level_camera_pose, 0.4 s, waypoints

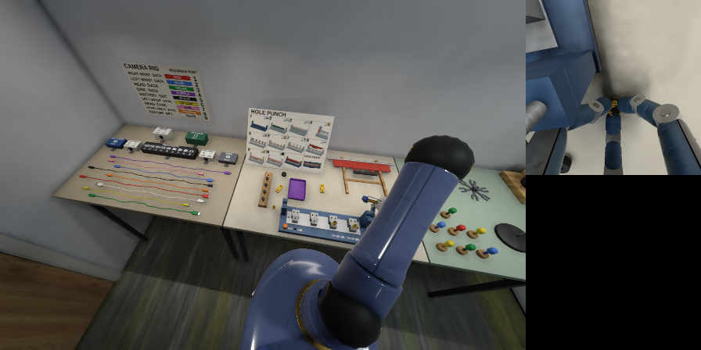R 499 768 356, 0 100 0, 77 0 64, 9, tips 0 -11 146, 12 7 146, -11 6 146. Base. Camera 791, 0 79 62, 100 0 0
R625692339500600500577500564009t500500500i500500500m500500500 B500500500

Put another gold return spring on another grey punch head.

R622669339500600500577500564000t500507496i490494494m510494494
